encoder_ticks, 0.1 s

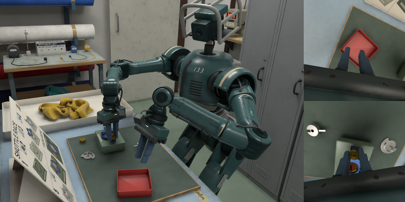R joints 88 6 -85 72 -93 93 -43, 503 22 79, -1 1 -100, 95 31 -1, 21. L joints 71 57 -54 108 -112 98 51, 508 296 148, 37 5 -93, 15 -99 1, 22. Torso joints 326. Base. Camera 848 957 659, -45 -80 -39, -88 48 3
3047,2121,1076,2862,994,3105,1561,21,2853,2691,1432,3280,770,3168,2631,22,326,0,0,2048

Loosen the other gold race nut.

3050,2123,1072,2863,997,3102,1266,13,2853,2691,1432,3280,770,3168,2632,22,326,0,0,2048
